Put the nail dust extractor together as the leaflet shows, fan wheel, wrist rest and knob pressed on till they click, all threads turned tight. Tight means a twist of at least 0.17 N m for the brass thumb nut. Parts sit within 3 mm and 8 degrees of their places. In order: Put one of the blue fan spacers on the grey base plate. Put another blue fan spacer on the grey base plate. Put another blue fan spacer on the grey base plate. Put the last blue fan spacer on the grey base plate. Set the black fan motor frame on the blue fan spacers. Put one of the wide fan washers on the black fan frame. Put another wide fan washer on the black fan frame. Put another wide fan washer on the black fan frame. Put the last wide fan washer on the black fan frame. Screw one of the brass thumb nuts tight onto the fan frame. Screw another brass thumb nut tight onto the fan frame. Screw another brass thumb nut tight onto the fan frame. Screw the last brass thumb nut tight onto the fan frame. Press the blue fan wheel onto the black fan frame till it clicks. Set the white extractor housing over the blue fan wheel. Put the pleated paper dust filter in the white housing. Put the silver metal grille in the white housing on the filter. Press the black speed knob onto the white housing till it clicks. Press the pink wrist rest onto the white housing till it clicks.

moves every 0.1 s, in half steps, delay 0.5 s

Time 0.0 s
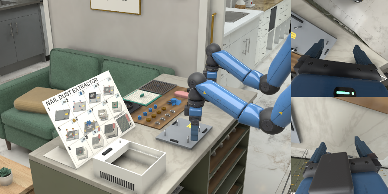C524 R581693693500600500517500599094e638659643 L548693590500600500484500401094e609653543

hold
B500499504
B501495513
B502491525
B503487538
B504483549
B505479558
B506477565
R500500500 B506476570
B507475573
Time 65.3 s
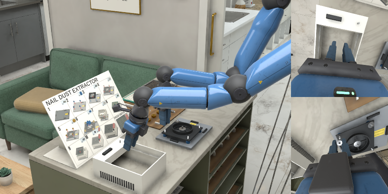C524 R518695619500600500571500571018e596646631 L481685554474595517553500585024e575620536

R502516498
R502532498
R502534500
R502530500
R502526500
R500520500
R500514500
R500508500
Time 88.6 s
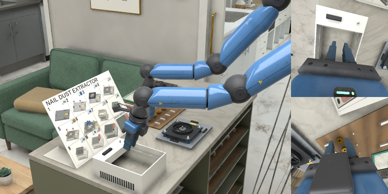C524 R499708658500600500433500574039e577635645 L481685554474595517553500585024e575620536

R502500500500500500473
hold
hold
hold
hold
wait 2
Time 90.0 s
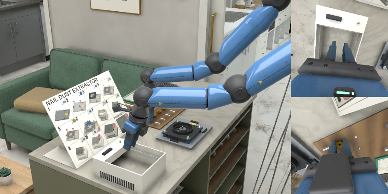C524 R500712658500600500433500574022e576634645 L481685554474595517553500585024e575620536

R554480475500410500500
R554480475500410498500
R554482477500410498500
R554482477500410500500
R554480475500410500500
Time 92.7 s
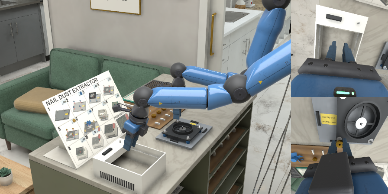C524 R534702643500600500469500405022e614651638 L481685554474595517553500585024e575620536

R500502500500546500500
R500502500500592500500
R500502500500606500500
R500502500500608500500
R500502500500608500500
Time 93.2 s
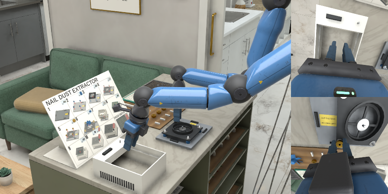C524 R534704644500600500469500405022e614651638 L481685554474595517553500585024e575620536

R500502500500608500500
R500502500500610500500
R500502500500610500500
R500502500500610500500
R500502500500608500500
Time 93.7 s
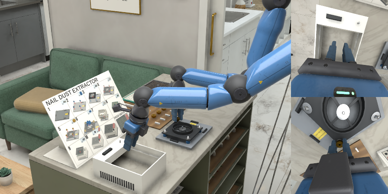C524 R534704643500600500404500471022e614651638 L481685554474595517553500585024e575620536

R500502500500608500500
R500502500500610500500
R500502500500610500500
R500502500500608500500
R500502500500608500500
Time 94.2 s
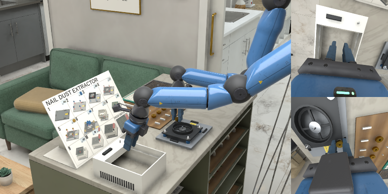C524 R534704643500600500426500568022e613651638 L481685554474595517553500585024e575620536

R500502500500610500500
R500502500500610500500
R500502500500608500500
R500502500500610500500
R500502500500608500500
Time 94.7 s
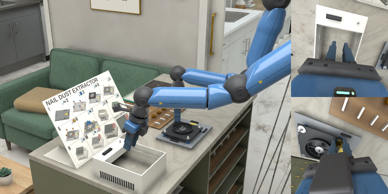C524 R534704644500600500521500598022e613651638 L481685554474595517553500585024e575620536

R500502500500608500500
R500502500500610500500
R500502500500610500500
R500502500500608500500
R500502498500608500500
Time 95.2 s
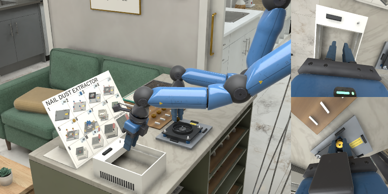C524 R534704644500600500595500531022e613651638 L481685554474595517553500585024e575620536

R500502498500610500510
R500502498500610500500
R500502500500600500500
R500502500500562500500
R500502500500522500500
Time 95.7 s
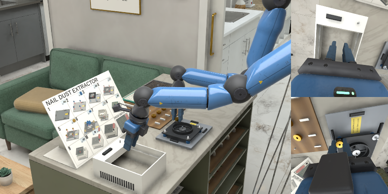C524 R534704644500600500575500434022e614651638 L481685554474595517553500585024e575620536

hold
hold
hold
hold
hold
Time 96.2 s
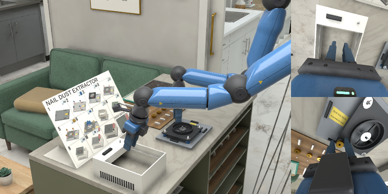C524 R534704644500600500515500401032e614651638 L481685554474595517553500585024e575620536

R500500500500454500500
R500500500500408500500
R500498500500394500500
R500498500500392500500
R500500500500392500500
R500500500500394500500
R500500500500392500500
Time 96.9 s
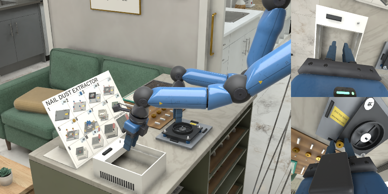C524 R534704644500600500539500408032e614651638 L481685554474595517553500585024e575620536

R500500500500392500500
R500498500500392500500
R500498500500392500500
R500500500500392500500
R500500500500392500500
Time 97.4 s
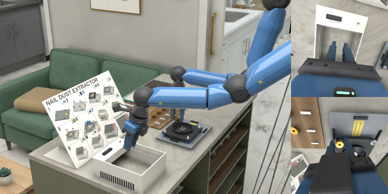C524 R534704644500600500599500486032e613651638 L481685554474595517553500585024e575620536

R500500500500394500500
R500500500500394500500
R500500500500392500500
R500498500500392500500
R502498500500392500500
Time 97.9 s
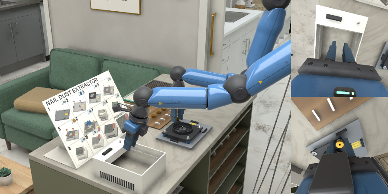C524 R534704644500600500561500579032e613651638 L481685554474595517553500585024e575620536

R502500500500392500500
R500500500500392500500
R500500500500392500500
R500500500500392500500
R502500500500392500500
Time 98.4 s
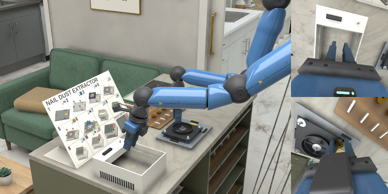C524 R534704644500600500463500593032e613651638 L481685554474595517553500585024e575620536

R500498500500394500500
R500498500500394500500
R500500500500392502500
R502500500500392502480
R502498500500392500500
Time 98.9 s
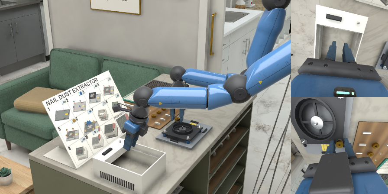C524 R534704644500600500401500515032e613651638 L481685554474595517553500585024e575620536

R500498500500408500500
R500500500500484500500
R500500500500566500500
R500500500500602500500
R500500500500608500500
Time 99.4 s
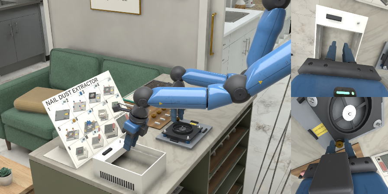C524 R534704644500600500437500422032e614651638 L481685554474595517553500585024e575620536

R500500498500608500500
R500500498500608500500
R500500498500608500500
R500500498500608500500
R500500500500608500500
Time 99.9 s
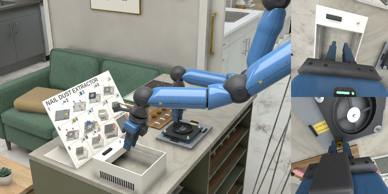C524 R534704644500600500418500443022e613651638 L481685554474595517553500585024e575620536

R500500500500608500500
R500500498500608500500
R500500498500608500500
R500500500500608500500
R500500500500606500500
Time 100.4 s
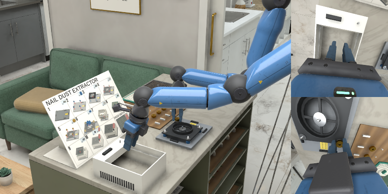C524 R534704644500600500409500542022e613651638 L481685554474595517553500585024e575620536

R498500500500608500500
R498500500500608500500
R498500500500608500500
R498500500500608500500
R500500500500606500500
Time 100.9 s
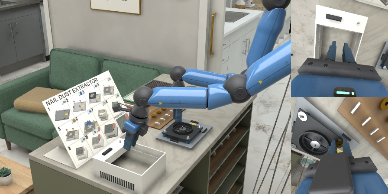C524 R534704644500600500491500600022e613651638 L481685554474595517553500585024e575620536

R500500500500608500500
R500500500500608500500
R500500500500608500500
R500500500500608500500
R500500500500608500500
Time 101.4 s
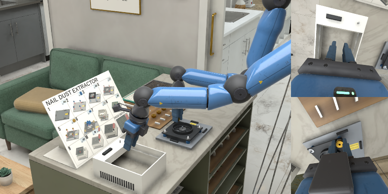C524 R534704643500600500581500558022e613651638 L481685554474595517553500585024e575620536

R500500500500608500500
R500500500500608500510
R500500500500608500500
R500500500500600500500
R500500500500562500500
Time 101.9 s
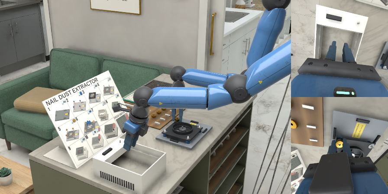C524 R534704643500600500591500459022e614651638 L481685554474595517553500585024e575620536

hold
hold
hold
hold
hold
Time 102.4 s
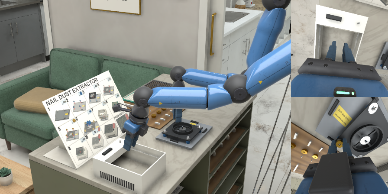C524 R534704644500600500518500402029e614651638 L481685554474595517553500585024e575620536

R502500500500454500500
R502500500500408500500
R500500500500394500500
R500498500500394500500
R500498500500392500500
R500500500500392500500
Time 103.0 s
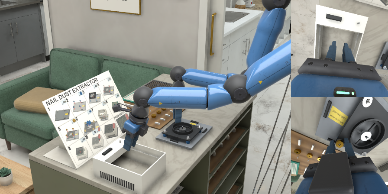C524 R534704644500600500529500404032e614651638 L481685554474595517553500585024e575620536

R500500500500392500500
R500500500500392500500
R502500500500392500500
R502498500500392500500
R500498500500392500500
